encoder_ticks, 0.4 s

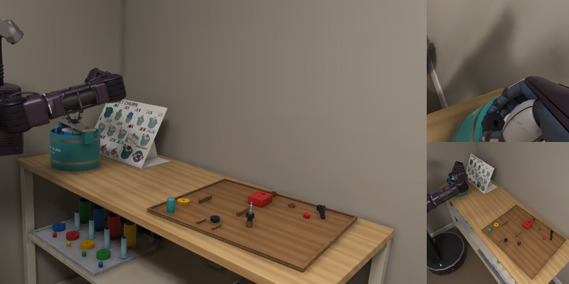R joints 105 9 -92 89 133 -66 -54, 376 140 226, 1 1 -100, -61 79 0, 21, tips 12 22 105, 20 54 105, 5 56 105, -9 36 47, -18 35 42. Torso joints 625. Base. Camera -293 -1445 547, 65 72 -22, 75 -66 7
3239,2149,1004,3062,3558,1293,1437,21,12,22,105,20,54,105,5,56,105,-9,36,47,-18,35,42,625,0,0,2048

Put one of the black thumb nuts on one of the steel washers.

3235,2144,1013,3019,3565,1262,1412,6,15,43,98,18,44,102,5,44,101,-9,35,47,-18,35,42,625,0,0,2048
